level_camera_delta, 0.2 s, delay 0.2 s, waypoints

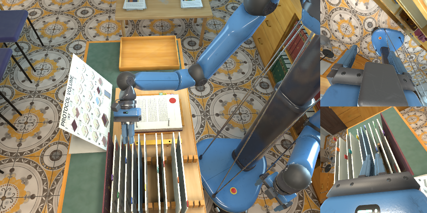R -115 824 399, 3 60 -80, -99 15 7, 13. L 416 938 227, 0 100 0, -48 0 88, 94. Base. Camera 1105, 1 83 56, 100 -1 0

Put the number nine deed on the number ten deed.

R493502413508492510500 L500500499 B500500500
